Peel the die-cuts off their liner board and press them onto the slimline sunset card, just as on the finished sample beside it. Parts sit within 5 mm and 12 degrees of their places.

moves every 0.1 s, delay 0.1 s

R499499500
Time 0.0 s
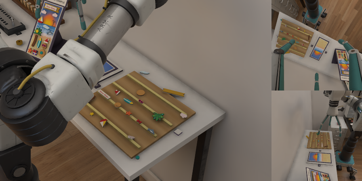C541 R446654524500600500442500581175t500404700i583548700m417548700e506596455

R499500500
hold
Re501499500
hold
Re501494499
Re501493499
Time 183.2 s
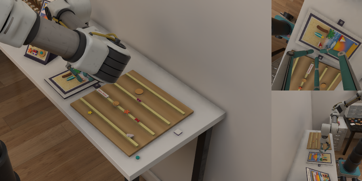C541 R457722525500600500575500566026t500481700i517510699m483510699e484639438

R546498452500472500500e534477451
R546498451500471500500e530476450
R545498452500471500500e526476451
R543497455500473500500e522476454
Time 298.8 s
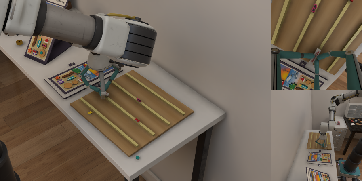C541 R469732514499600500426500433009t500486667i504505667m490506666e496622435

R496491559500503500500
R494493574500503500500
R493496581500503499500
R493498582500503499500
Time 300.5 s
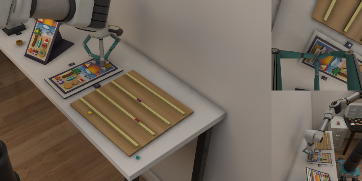C541 R467732560500600500422500438009t500486667i504505667m490506666e468625475

R499507501
R499505501
Rt500502499i499498499e497499502
Rt500501500i500499500
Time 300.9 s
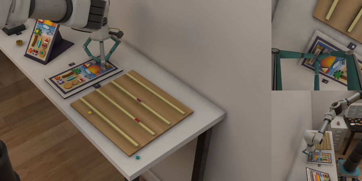C541 R467735561501600501422501437009t500486667i504506667m490506666e466625476

Rt500499501i501500500
R499501499500500500500t500498501m499501500
Rt500496501i502500500m498501500
Rt500495501i503501500m497502500
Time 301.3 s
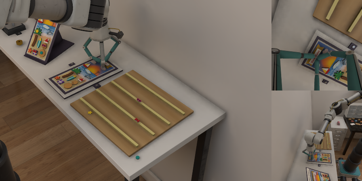C541 R467735561501600501422501437010t500486666i505506667m490507666e466625476

Rt500495501
Rt500497501i502501500
Rm499500500
R499496500t500501500i506502500
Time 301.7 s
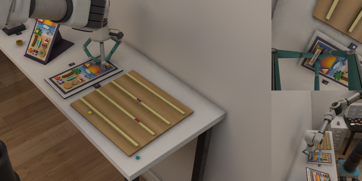C541 R467735561501600501422501437017t500481667i508507667m487508666e466625476

R499494500t500502500
R499491500m499500501
R499489500i502500500
R499491500
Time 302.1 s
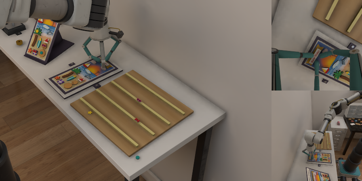C541 R467733561501600501422501437020t500483667i513509667m486508667e467624475

R499494500
R498497500
hold
hold
R498499505502500502500t500498500i503501500m497502500
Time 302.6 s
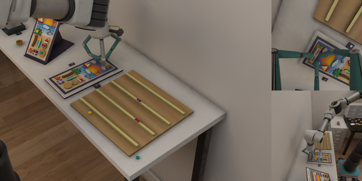C541 R467732561501600501422501437020t500483667i514508667m486508667e468624475

R498499510504500504500
R498499513505500505500
R497499513506500505500
R498502509
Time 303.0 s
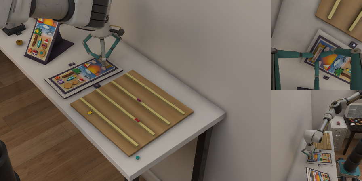C541 R467732564497600505422500437026t500481667i517509667m483510667e467624475

R498504505
R499504502
R499503501
hold
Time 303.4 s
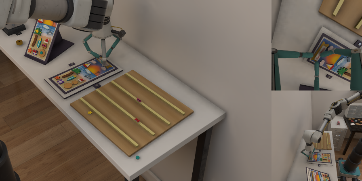C541 R466733566494600507422500437026t500481667i517509667m483510667e466625475

R499501500
hold
hold
hold
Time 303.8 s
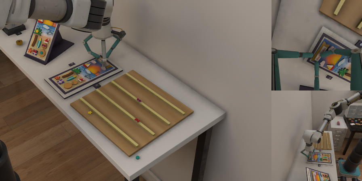C541 R466734566494600508422500437026t500481667i517509667m483510667e466625476

hold
R498500500
hold
hold
R499500499i500501501
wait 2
R499498500
R498495500i501501502
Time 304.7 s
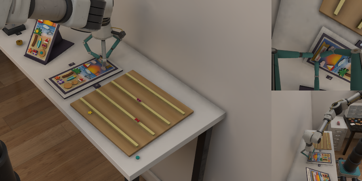C541 R466734566495600507422500437026t500481667i516509667m483510667e466625476

R493495499
R489496498
R489499498i500500499
R493502499
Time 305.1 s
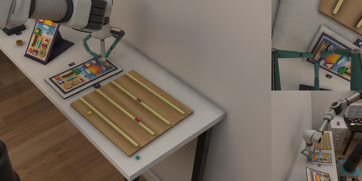C541 R465733566495600508422501437027t500481667i517510668m483510667e467625475

R496503500
R498503500
R499502500
R500500500
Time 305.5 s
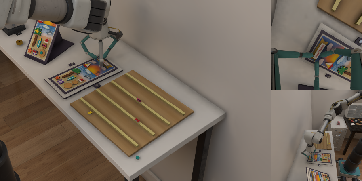C541 R464734566494600507422500437026t500481667i517510667m483510667e466626475

R501499500
R502499500
hold
R500498500
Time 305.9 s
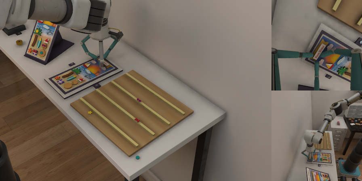C541 R464735566494600507422500437026t500481667i517510667m483510667e466626475

R497494500i500499500
R496489498
R499490494498500498500
R504493489496500496500e505492502
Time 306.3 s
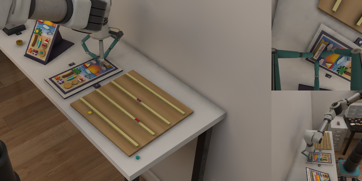C541 R464733565495600508422501437026t500481667i517510667m483510667e468625474

R507497487494500495500e500493504
R507498488494500495500
R504499492
R502499495
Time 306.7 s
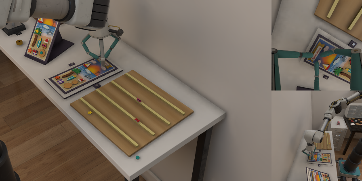C541 R467732561499600502422501437026t500481667i517510667m483510667e468623475

hold
hold
hold
R497496492500503499500t500503500i498499500m502499500
R496493481500507499500t500501499i498499499
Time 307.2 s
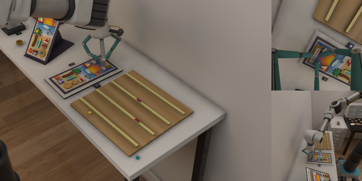C541 R467732561500600501422501437026t500481667i517510667m483510667e469623475

R495491461501514499500t500504498i495498498m505497498
R494492442501521500500t500502500i498499500m502499500
R492494428501526500500t500502500i498499500m502499499
R490495421501529500500t500500502i500500502m500500502
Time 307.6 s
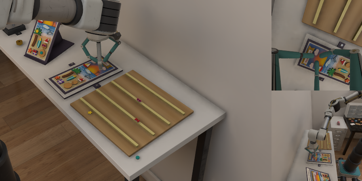C541 R466730548502600501413502450018t500484666i513508666m487508666e482624460

R489497418501530500500t500501500i499499500m502499500
R489498417501530501500t500500501i500500501m500500501e530509427
R489498417501530501500
R489499418501530501500
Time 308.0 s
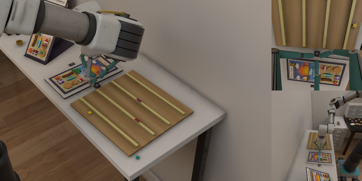C541 R463729522502600503402503481017t500485667i513507667m488507667e493627436

R489499420500530500500
R489500424500529500500
R491501438500524500500
R493501456500517500500
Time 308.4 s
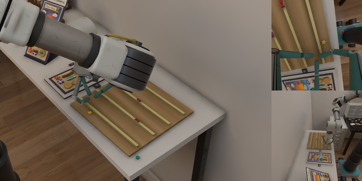C541 R460730497503600503401503513018t500485668i513508668m487508667e495631413

R496500475
R497500489500504500500
hold
hold
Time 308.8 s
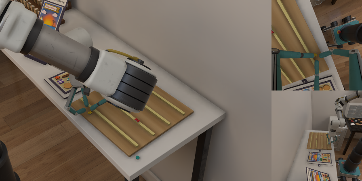C541 R459730488503600503403502524018t500485668i513508668m487508667e495632407

hold
R499503501500500499500
R500508502501499498500t500503498i497498498m503498498
R500511503502499498500t500502500i499499500m501499500
R501513503502499497500t500502499i497498499m503499499
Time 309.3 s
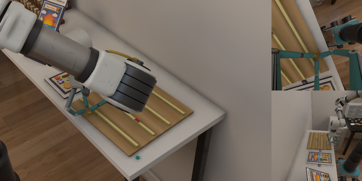C541 R460732488504600504403503524015t500486667i512507667m488507666e494633408

R500512502t500500501i501500501m499501501
R500510502
R500506501
R500504501
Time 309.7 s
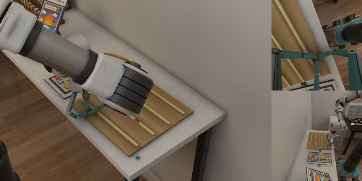C541 R460735489506600505403505524014t500487667i512506667m488507667e493634408

hold
hold
hold
Rt500503500i497499500m502499500
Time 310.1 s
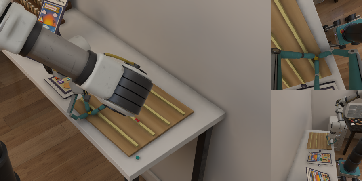C541 R460736489506600505403505524015t500487668i512506667m488507667e493635408

Rt500505500i496498500m504497500
Rt500505500i496498500
Rt500505500i496498500m504497500
Rt500501499i498499499m502499499
Rt500504497i496498497m505497497
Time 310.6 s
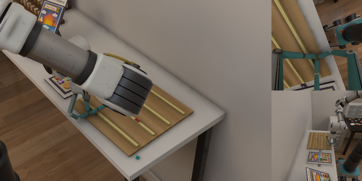C541 R460736489506600505403505524008t500491668i509505668m490506668e493635408

Rt500506495i493496495m508495494
Rt500504497i495497497m506496496
hold
Ri496498498
R499499500
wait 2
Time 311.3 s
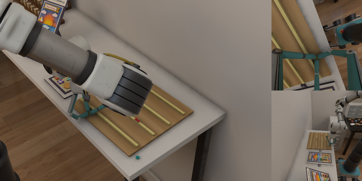C541 R460736489506600505403505524007t500491667i508504667m490506668e493635408

R499497500
R499494500
R498491500
R498488501i496498498m505495496
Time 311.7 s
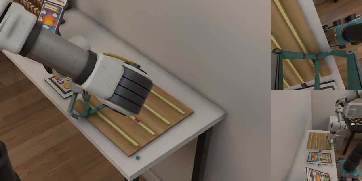C541 R460735489506600505403505524006t500491666i507504667m491507667e493634408

R496486508500502500500m506494496
R493486518500506500500
R487487539500513500500t500504498
R481490557500519500500
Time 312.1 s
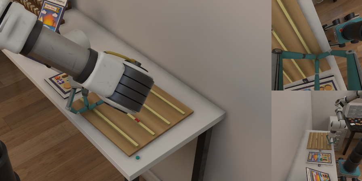C541 R459731494506600505404505529006t500491667i507504667m491506667e493634412

R476492572500524500500m506494495e477516566
R473495578500527500500t500505498e470516572
R472497581500528500500i495498498m506493495
R472499581500528500500
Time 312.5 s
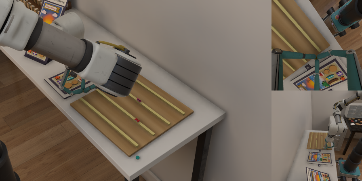C541 R452730517507600503416505554006t500491667i507504667m491505666e484640434

R472500580501527500500t500506497m506496497
R474500576501526499500t500505498i495497497m505499499
R479501561501521499500
R485502541501515499500t500502502i498498502m502500503
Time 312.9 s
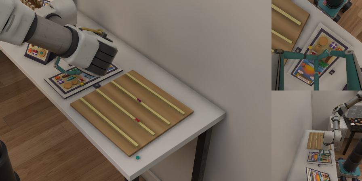C541 R444730542508600500435505576000t500495666i504503666m494502665e469642456

R492501521t500503502i498498502m503499503
Rm503499502
Rt500502498i498498498m502500499
Rt500504497i495496497m504498498
